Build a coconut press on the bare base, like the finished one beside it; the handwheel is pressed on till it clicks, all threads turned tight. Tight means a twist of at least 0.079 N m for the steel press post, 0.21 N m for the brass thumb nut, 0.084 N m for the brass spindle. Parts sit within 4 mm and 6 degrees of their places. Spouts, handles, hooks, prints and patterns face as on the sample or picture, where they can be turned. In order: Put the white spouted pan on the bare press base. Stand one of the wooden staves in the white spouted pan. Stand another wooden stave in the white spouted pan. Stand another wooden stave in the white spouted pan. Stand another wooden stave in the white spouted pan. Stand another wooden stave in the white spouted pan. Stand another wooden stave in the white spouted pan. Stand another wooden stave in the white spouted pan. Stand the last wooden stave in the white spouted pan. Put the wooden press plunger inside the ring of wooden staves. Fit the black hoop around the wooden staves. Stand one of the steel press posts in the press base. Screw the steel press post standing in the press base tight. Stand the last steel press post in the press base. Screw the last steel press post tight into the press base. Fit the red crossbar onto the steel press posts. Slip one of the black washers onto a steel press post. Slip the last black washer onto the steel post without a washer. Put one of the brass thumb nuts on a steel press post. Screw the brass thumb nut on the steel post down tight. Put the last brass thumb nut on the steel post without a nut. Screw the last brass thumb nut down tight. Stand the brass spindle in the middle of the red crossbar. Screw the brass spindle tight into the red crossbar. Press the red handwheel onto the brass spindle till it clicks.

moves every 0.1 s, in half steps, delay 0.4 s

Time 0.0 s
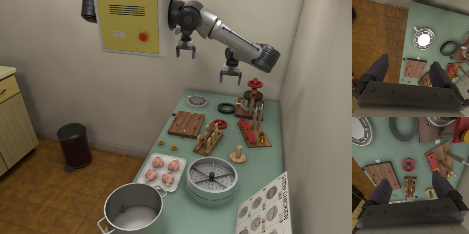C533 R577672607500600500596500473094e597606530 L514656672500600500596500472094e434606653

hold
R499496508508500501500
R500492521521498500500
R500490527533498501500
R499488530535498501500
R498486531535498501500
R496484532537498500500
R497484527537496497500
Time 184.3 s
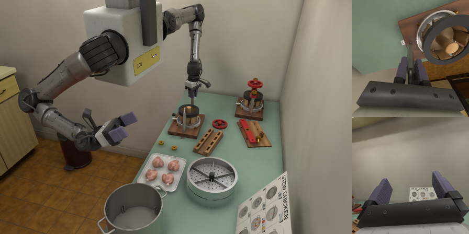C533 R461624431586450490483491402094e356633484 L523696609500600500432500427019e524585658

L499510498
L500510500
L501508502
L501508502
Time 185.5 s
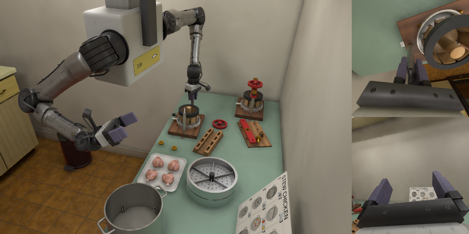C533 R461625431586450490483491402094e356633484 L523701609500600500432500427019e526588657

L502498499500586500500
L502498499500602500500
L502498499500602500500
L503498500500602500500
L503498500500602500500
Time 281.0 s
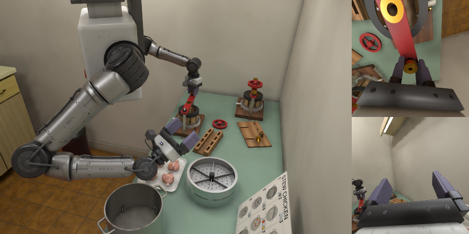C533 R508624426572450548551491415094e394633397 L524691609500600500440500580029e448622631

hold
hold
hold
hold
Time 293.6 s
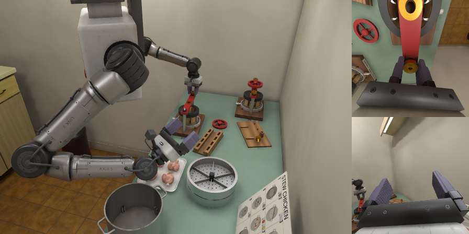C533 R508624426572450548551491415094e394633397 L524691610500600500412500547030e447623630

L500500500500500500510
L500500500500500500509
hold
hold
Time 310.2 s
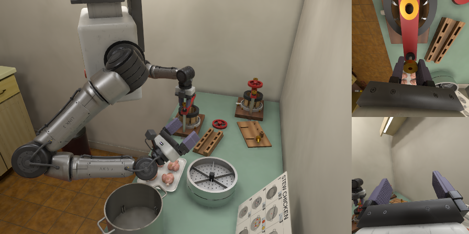C533 R508625425572451548551491415094e394633397 L510686563500600500588500453030e444650610

L500504500
L502510499
L502512499
L500510500
L500510500
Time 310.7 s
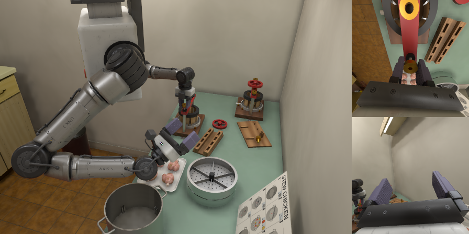C533 R508624426572450548551491415094e394633397 L510686563500600500588500453030e444650610

L500512500
L500512500
L500510500
L500500500
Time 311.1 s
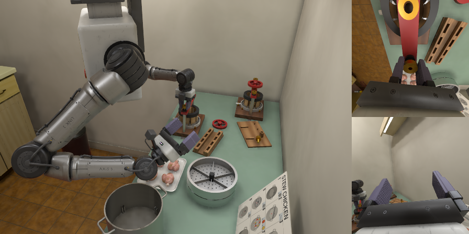C533 R508624426572450548551491415094e394633397 L510688563500600500588500453030e443650609

hold
hold
hold
hold
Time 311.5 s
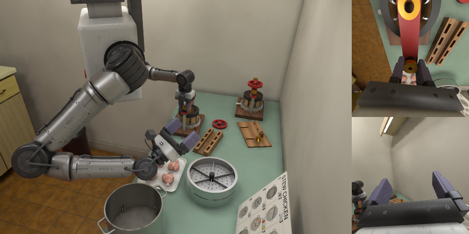C533 R508625426572450548551491415094e394633397 L510690563500600500588500453030e443651609

hold
L500500500500544500500
L500500500500588500500
L501500502500602500500
L500500500500602500500
L500500500500602500500
L500500500498604501500
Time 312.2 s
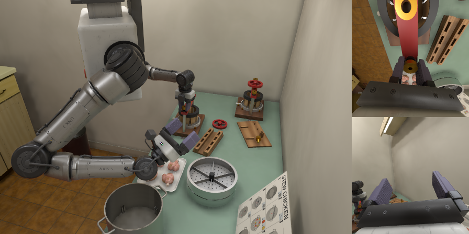C533 R508624426572450548551491415094e394633397 L510690563500600501575500434030e445647612

L501500502498604501500
L500500500500604500500
L500500500500604500500
L501500502501602502500
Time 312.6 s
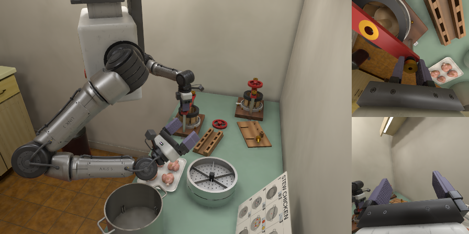C533 R508625426572450548551491415094e394633397 L510690563500600500507500400030e449641618

L501500502501602502500
L501500502500604500500
L501500502500604500500
L500500500501604502500
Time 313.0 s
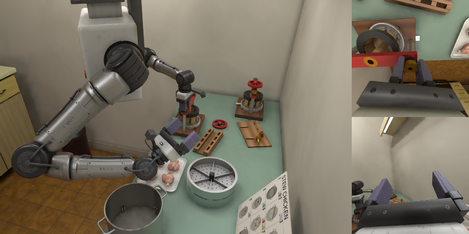C533 R508624426572450548551491415094e394633397 L510690563500600500434500425030e454635621

L501500502501604502500e525472510
L501500502501604502500
L501500502501602502500
L501500502501604502500
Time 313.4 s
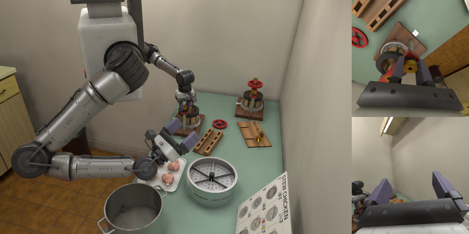C533 R508624426572450548551491415094e394633397 L510690563500600500400500493030e457629624

L501500502501604502500
L501500502501604502500
L501500502501604502500
L501500502501596502510
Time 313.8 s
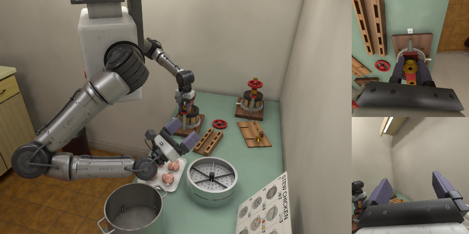C533 R508624426572450548551491415094e394633397 L510690563500600500425500566030e462624626

L501500502501564502509
L501500502503528500500
hold
L500500497500502500500
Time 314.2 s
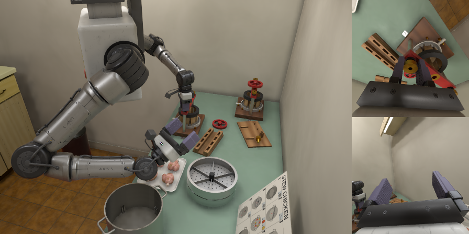C533 R508624425572450548551491415094e394633397 L510690563500600500493500600030e465619627

hold
hold
hold
hold
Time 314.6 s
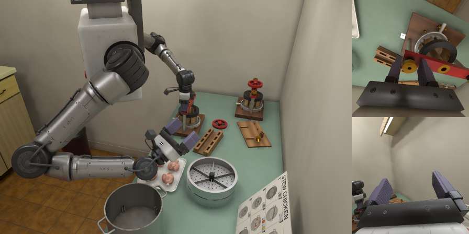C533 R508624426572450548551491415094e394633397 L510690563500600501514499599039e466618627

hold
L497500500500492500500
L497500500500458500500
L500502500500420500500
L500500500500402500500
L500500500500400500500
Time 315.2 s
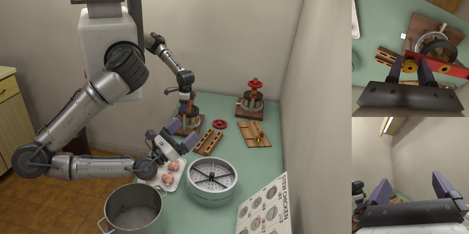C533 R508624426572450548551491415094e394633397 L510690563500600500512500599039e466619627

L500500500500400500500
L500500500500400500500
L500500500500400500500e486518493
L500500500502400499500
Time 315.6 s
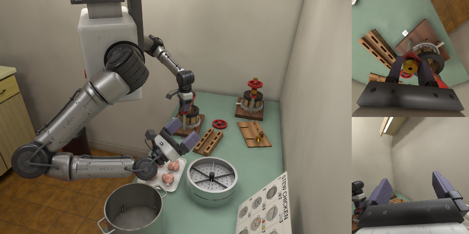C533 R508624426572450548551491415094e394633397 L510690563500600500448500585039e462623626

L500500500502400499500
L500502500500400500500
L500502500500400500500
L500500500500400500500
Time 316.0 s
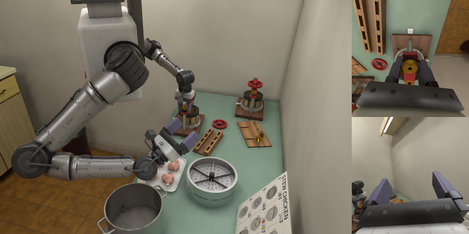C533 R508624426572450548551491415094e394633397 L510690563500600500403500525039e459627625

L500500500500400500500
L500500500500400500500
L500500500500400500500
L500500500500400500500e485522486
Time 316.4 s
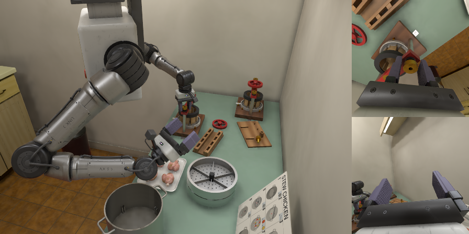C533 R508624426572450548551491415094e394633397 L510690563500600500412500452039e455633622

L500500500500400500500
L500500500502400499500
L499500498502400499500
L499500498500400500500
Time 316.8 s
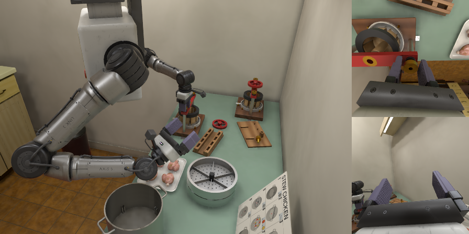C533 R508624426572450548551491415094e394633397 L510690563500600500470500405039e451638619

L500500500500400500500
L500502500500406500462
L500502500500438500500
L500500500500474500500
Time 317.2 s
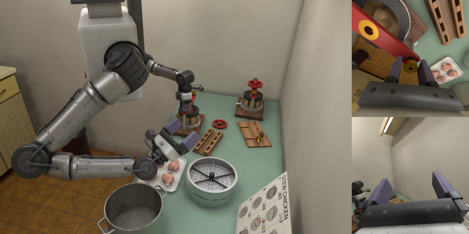C533 R508624426572450548551491415094e394633397 L510690563500600500544500410039e446645615

hold
L500500500500498500500
hold
hold
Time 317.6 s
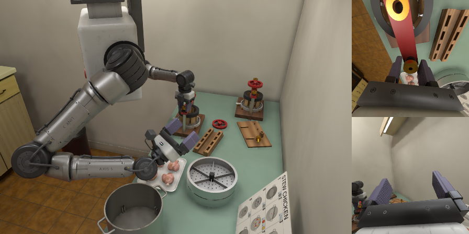C533 R508624426572450548551491415094e394633397 L510690563500600500581500441035e443649610

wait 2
L500500500500544500500
L500500500500586500500
L500500500500598500500e525462531
L500500500500600500500
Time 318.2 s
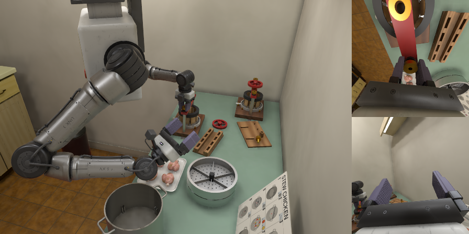C533 R508624426572450548551491415094e394633397 L510690563500600500581500442030e443649610

L500500500500602500500
L500500500500600500500
L500500500500600500500
L500500500500600500500
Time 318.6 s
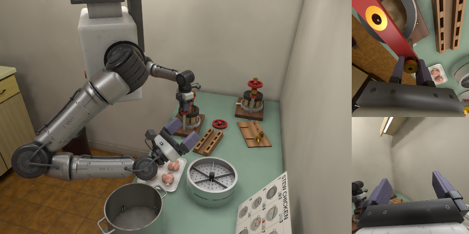C533 R508624426572450548551491415094e394633397 L510690563500600500534500406030e448642616

L500500500500600500500
L500500500500600500500
L500500500500602500500
L500500500500600500500
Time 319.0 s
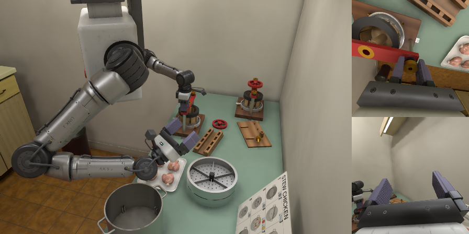C533 R508624426572450548551491415094e394633397 L510690563500600500459500409030e452636620

L500500500500600500500
L500500500500600500500
L500500500500602500500
L500500500500600500500
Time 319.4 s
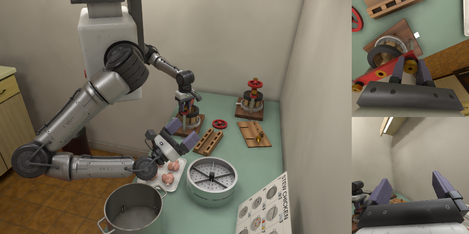C533 R508624426572450548551491415094e394633397 L510690563500600500407500463030e456631623

L500500500501600502500
L500500500500600500500
L500500500500600500500
L500500500501600502500
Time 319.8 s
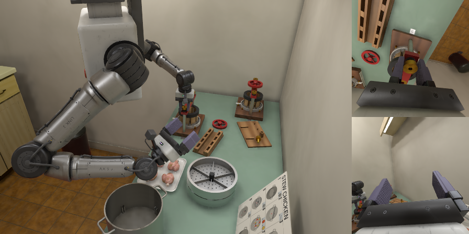C533 R508624426572450548551491415094e394633397 L510690563500600500407500537030e460626625

L500500500500602500500e522474504
L500500500500600500500
L500500500500600500500
L500500500500594500510
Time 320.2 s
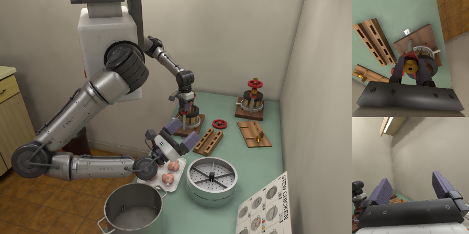C533 R508624426572450548551491415094e394633397 L510690563500600500459500591030e463621626

L500500500500562500509
L500500500500526500500
L500500500500508500500
hold
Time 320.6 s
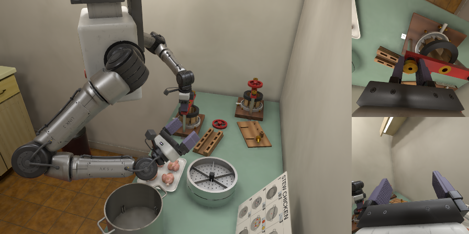C533 R508624426572450548551491415094e394633397 L510690563500600500533500594030e468616627

hold
hold
hold
L500500500500454500500
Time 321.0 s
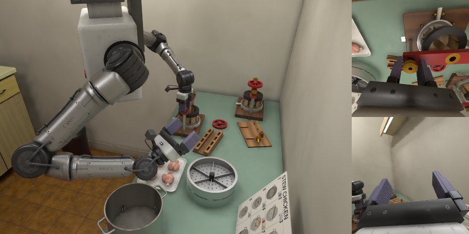C533 R508624426572450548551491415094e394633397 L510690563500600500551500586039e468615627

L500500500500408500500
L500502500500392500500
L500500500500390500500
L500500500500390500500
L500500500502392499500
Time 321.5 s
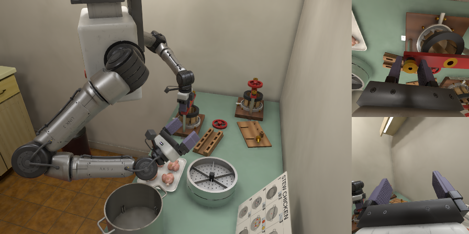C533 R508624426572450548551491415094e394633397 L510690563500600500520500598039e466618627

L500500500501392502500
L500500500500390500500
L500500500500390500500
L500500500500392500500
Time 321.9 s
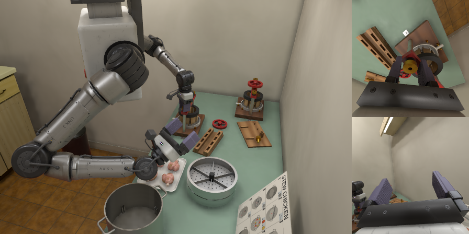C533 R508624426572450548551491415094e394633397 L510690563500600500441500581039e462623626

L500500500500390500500e485520492
L500502500500390500500
L500500500500390500500
L500500500500390500500
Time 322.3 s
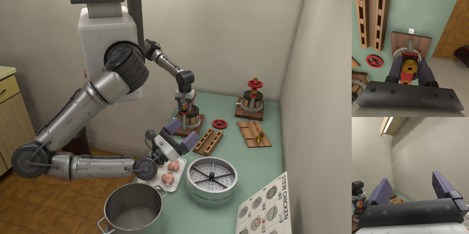C533 R508624426572450548551491415094e394633397 L510690563500600500401500511039e458629624

L500500500500392500500
L500502500500390500500
L500500500501390502500
L499500498501392502500
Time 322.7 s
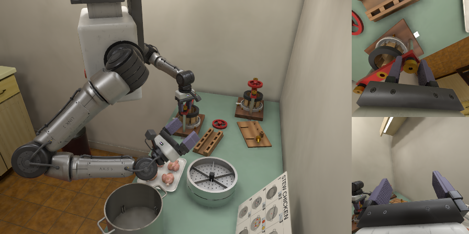C533 R508624426572450548551491415094e394633397 L510690563500600500425500434039e454634622

L502500499502392499500
L500500500502390499500
L500500500500390500500e479530476
L500502500500398500462
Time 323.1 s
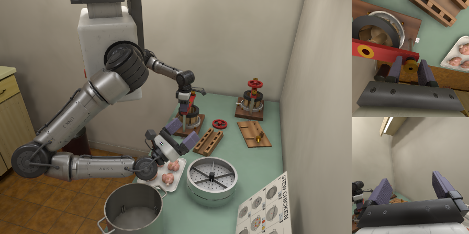C533 R508624426572450548551491415094e394633397 L510690563499600500499500400039e449641618

L500500500500434500500
L499500498500472500500
L500500500502492499500
hold
